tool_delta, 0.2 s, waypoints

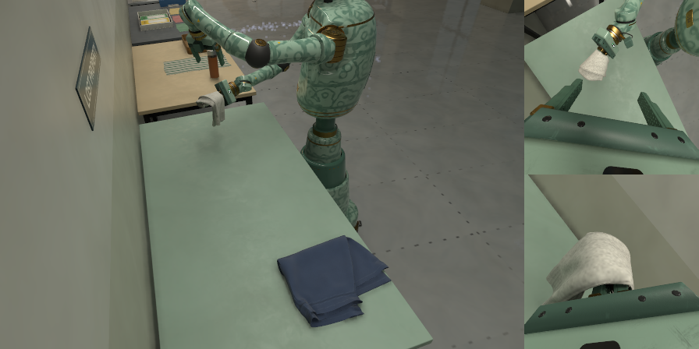R -269 740 1470, -74 8 -66, -39 -86 34, 7. L -227 521 1390, 14 94 32, 92 -1 -40, 100. Base. Camera 1791, -2 63 78, 100 3 0

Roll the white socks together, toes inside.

R526512489498497516498 L500500500 B500500500
